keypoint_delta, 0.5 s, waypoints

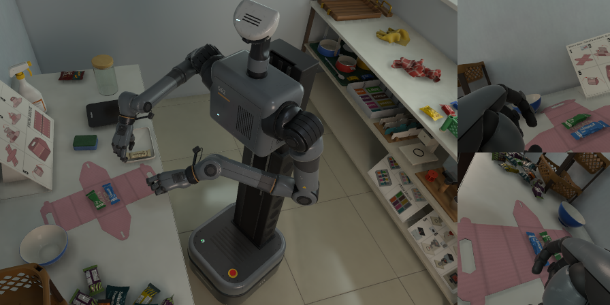R -337 1135 1024, -1 100 0, -28 0 -96, 25, tips 17 18 108, 27 75 109, 6 44 75, -13 41 66. L -184 1066 814, -55 82 15, 77 42 49, 13, tips 18 -26 107, 26 -67 109, 6 -44 75, -13 -41 67. Base. Camera 1209, 5 73 68, 100 -7 0

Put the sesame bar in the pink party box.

R520500563483499498517500504t500500500i500500500m500500501r500500499 L500500500503502501496498497t500500500i500500500m500500500r500500500 B500500500
